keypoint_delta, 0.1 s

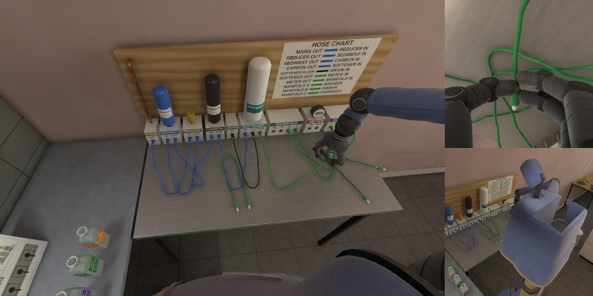R 493 800 570, 6 100 6, -65 -1 76, 1, tips 0 -15 158, 15 6 161, -15 11 160. Base. Head -9 51. Camera 890, 0 78 63, 100 1 0

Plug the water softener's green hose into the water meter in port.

R496492532498500516498500502t500510495i500490494m500492496 B500500500 E500500
